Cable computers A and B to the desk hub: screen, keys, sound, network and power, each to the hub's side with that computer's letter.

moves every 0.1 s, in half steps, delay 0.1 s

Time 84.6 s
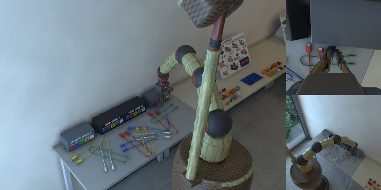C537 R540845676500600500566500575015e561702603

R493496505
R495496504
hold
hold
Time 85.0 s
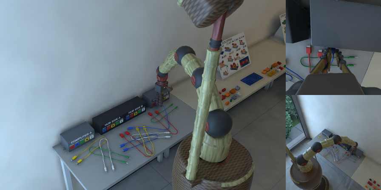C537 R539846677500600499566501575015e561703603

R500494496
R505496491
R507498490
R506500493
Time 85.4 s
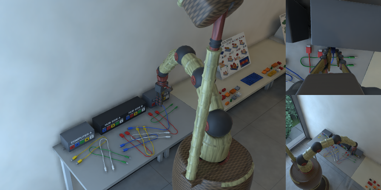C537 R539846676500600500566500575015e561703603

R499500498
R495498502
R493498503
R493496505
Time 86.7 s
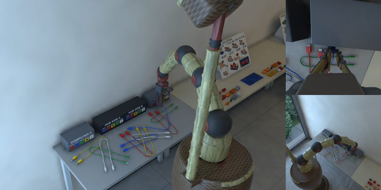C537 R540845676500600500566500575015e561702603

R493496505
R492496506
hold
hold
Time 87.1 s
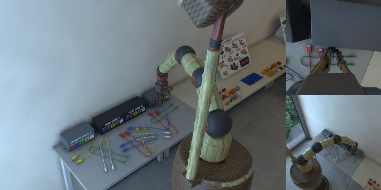C537 R539845677500600499566501575015e561703603

R499496498
R503496492
R502498490
R500500491
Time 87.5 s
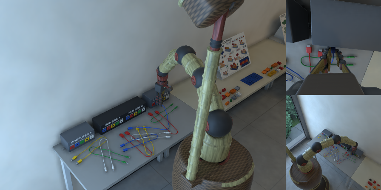C537 R539845677500600500566500575015e561702603

R498500496
R496498500
R493496503
R493496505
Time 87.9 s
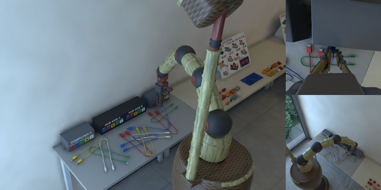C537 R539846676500600500566500575015e561703603

hold
hold
hold
R501494497
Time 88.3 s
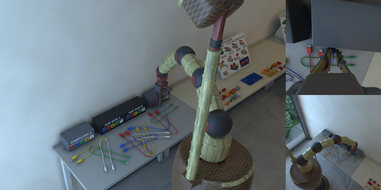C537 R539846676500600499566501575015e560704603

R505494491
R510494493
R510496498
R504496505
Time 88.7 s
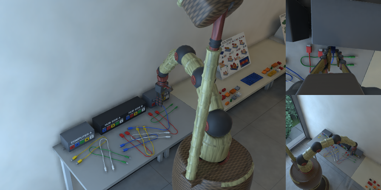C537 R539846676500600500566500575015e561702603

R498496505
R493496505
R493496503
hold
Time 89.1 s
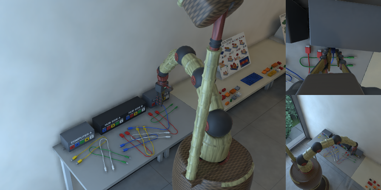C537 R540846677500600500566500575015e561703603

hold
R493494505
R491494508
R483492516
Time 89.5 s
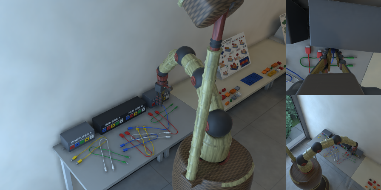C537 R539846678500600499566501575015e561704603

R479492522
R479490522
hold
R490492511
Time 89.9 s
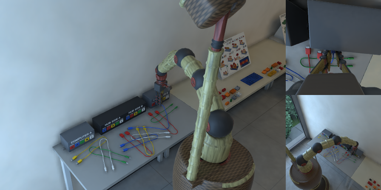C537 R539846678502600497566501575015e560707604

R497492503
R500492500
R501492497
R500492496
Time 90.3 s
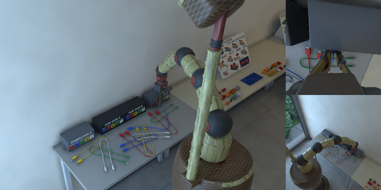C537 R539846678500600499566500575015e560706604

hold
hold
R492492506
R484492514
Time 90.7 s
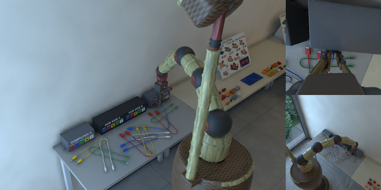C537 R539846678500600500566500575015e560704603

R478490520499498498500
R476490526499498498500
R478492525506500504500
R480494524516500512500
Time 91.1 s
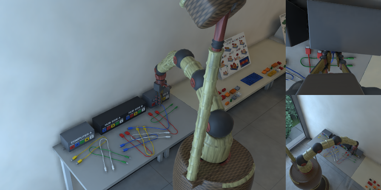C537 R538846679504600495566501575015e559709605

R484492522514500511500
R485488520506498504500
R492490512
R499492503505500502500
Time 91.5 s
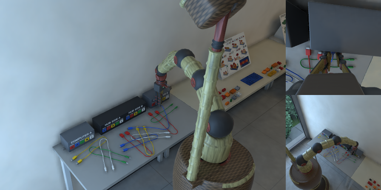C537 R538846679501600497566501575015e559708605

R500492500
R500492500
hold
hold
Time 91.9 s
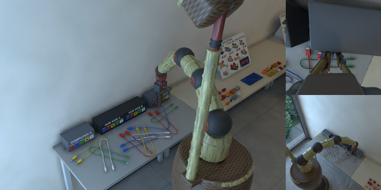C537 R538847679500600499566501575015e560706604

R499494498
R500496496
hold
hold
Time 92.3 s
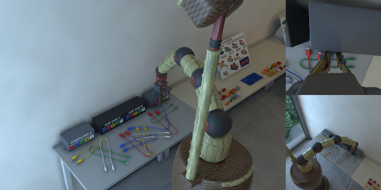C537 R538847679500600500566500575015e560706604

hold
hold
R502496495
R503496492
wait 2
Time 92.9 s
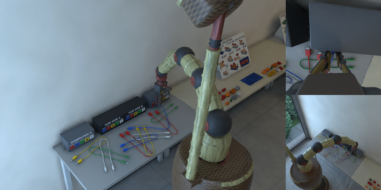C537 R538847679500600500566500575015e560705603

R496494502
R491494508
hold
R492494506
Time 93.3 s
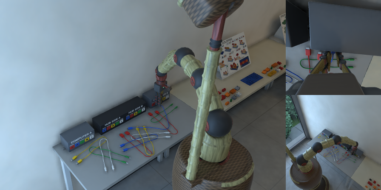C537 R538846679500600499566501575015e560706604

R496496502
R500496496503500501510
R502496495503500501506
R503494492
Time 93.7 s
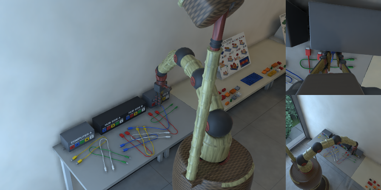C537 R538846679500600499566500575015e560706604

R500476491501498502500
R496458486500496500500
R476446469500488500500
R456450445500482500500
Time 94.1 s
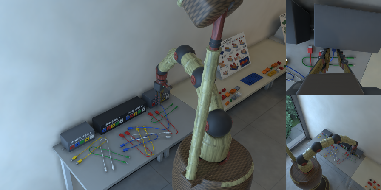C537 R537842677500600500565500576022e560702602

R439464426500476500506
R432480419500474500500
R431494417499474498500
R432498419500476500500
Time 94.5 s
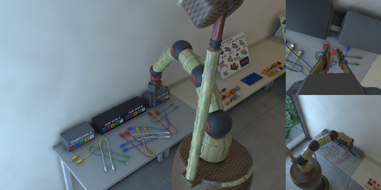C537 R525836663500600501551500586021e554691595

R433498416498476501500
R433496416498474501500
R433494416498474501500
R433496416500474500500
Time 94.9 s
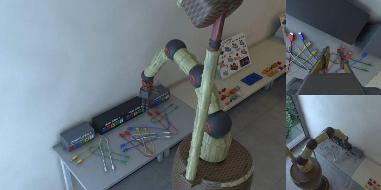C537 R512836647500600500535500594027e545686587

R433500416500476500500
R433502418498476501500
R438510423498476501500
R444514431498478501500
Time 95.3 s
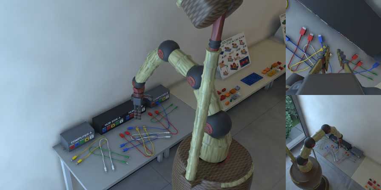C537 R498837630500600500519500598027e536683579

R457520442498482501500
R469518459499486503500
R484510479499492503500
hold
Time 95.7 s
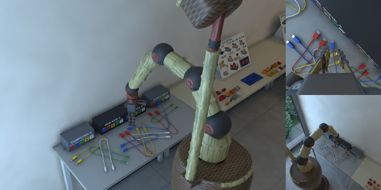C537 R489841620500600500507500600027e529684574

R502496499
R504496498500500500500
hold
hold
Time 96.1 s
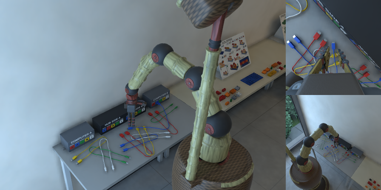C537 R489841619500600500506500600027e529685573

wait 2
R503496501
R503496503
R504496505
hold
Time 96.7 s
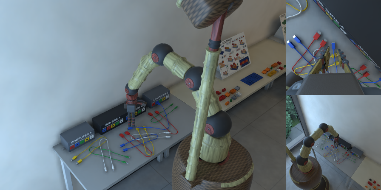C537 R489841619500600500506500600027e529685573

hold
hold
R504512498
R504530498
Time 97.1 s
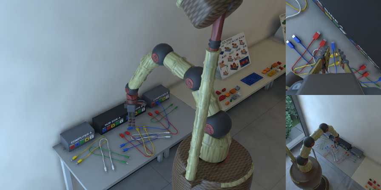C537 R489841620500600500506500600027e529685574

R505544498500498500500
R504544500
R503534501
R504524498
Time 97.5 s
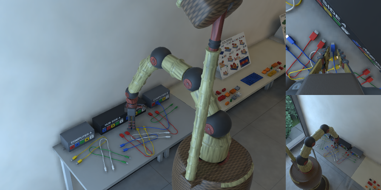C537 R490850620500600500505500600027e527691576

R502508499
hold
hold
R502498499500500500482
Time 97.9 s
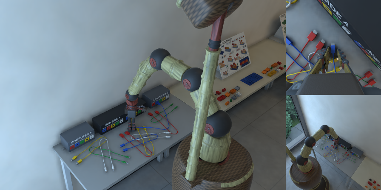C537 R490852620500600500505500600027e527694576

hold
hold
R502496499
hold
hold
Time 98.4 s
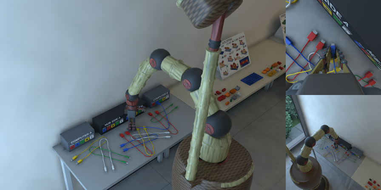C537 R490853620500600500505500600016e526694576

hold
hold
hold
hold
R504480500501504502500
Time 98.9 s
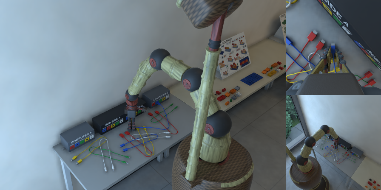C537 R490852620500600500505500600015e526694576

R508464503501508502500
R510460507500518500500
R509470511497528499500
R506478515498536501500
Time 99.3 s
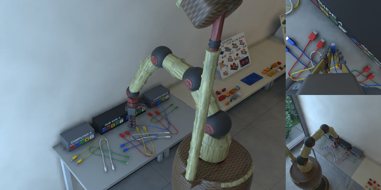C537 R491847620500600500514500599015e528690576

R504480518500538500500
R505486515500536500500
R504488514500536500500
R502492514500538500500
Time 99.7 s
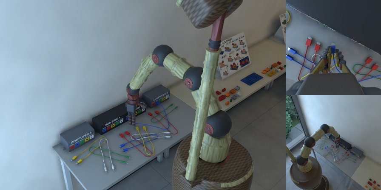C537 R491844624500600500538500592015e529688576

R498496516500538500500
R497500519501536502500
R496502517501536502500
R498502516501534502500
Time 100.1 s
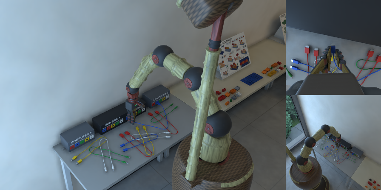C537 R490844627500600500561500579015e530690578

R497502514500530500500
R499502512500522500500
R499500507500516500500
hold
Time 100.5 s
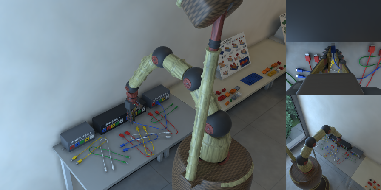C537 R489846630500600500575500566015e529692579

hold
hold
hold
R502498504
R499498507
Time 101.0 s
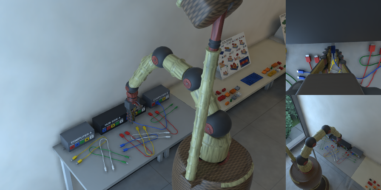C537 R489845630500600500576500565015e529692579

R494496511
R492496512
R490496513
R490496513
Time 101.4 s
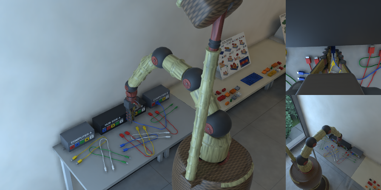C537 R488846632500600500576500565015e529694580

R486492519
R479490527
R477490527
R479492527507502506500
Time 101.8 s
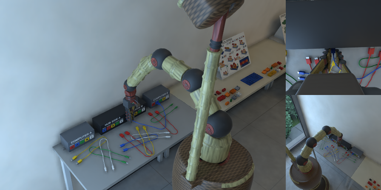C537 R487846633502600497576500565015e528696581

R486494519
R493496510
R496496506
R500496504
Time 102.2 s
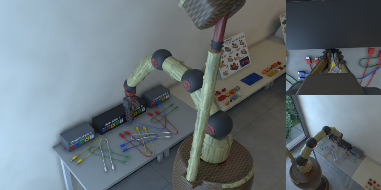C537 R487846633501600498576500565015e528696581

hold
hold
R508494492
R515498485
